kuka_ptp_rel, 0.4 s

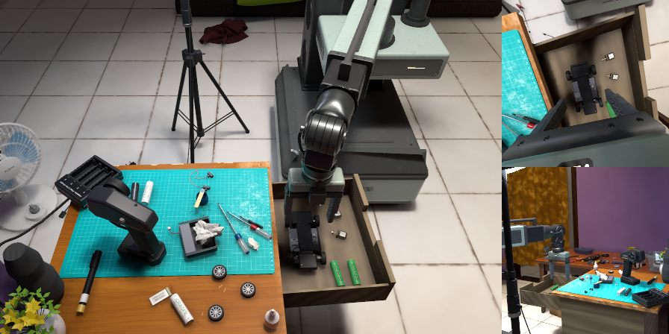R joints 21 75 0 -90 158, 606 -215 419, 0 0 -100, -2 100 0, 88. Torso joints 175. Camera 1148 -354 1176, -68 0 -74, 0 100 0

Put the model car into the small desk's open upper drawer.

SET_torso({t1 39.7})
